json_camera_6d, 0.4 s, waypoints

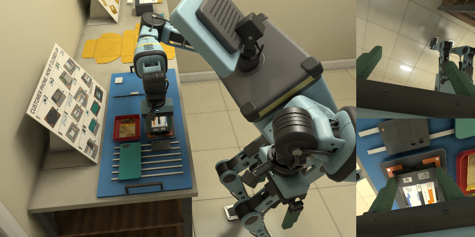R -71 33 1144, 4 73 68, -100 9 -4, 66. L 210 178 673, 4 73 68, -27 -65 72, 110. Base. Camera 1662, -4 -73 -68
{"right": {"position": [-0.071, 0.033, 1.144], "rotation": [0.088, 0.677, -0.731, -0.995, 0.089, -0.038], "gripper": 0.066}, "left": {"position": [0.210, 0.178, 0.673], "rotation": [-0.963, 0.210, -0.169, -0.266, -0.645, 0.716], "gripper": 0.110}, "base": [0.000, 0.000, 0.000]}

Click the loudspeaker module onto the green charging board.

{"right": {"position": [-0.070, 0.038, 1.149], "rotation": [0.088, 0.677, -0.731, -0.995, 0.089, -0.038], "gripper": 0.052}, "left": {"position": [0.210, 0.178, 0.673], "rotation": [-0.963, 0.210, -0.169, -0.266, -0.645, 0.716], "gripper": 0.110}, "base": [0.000, 0.000, 0.000]}
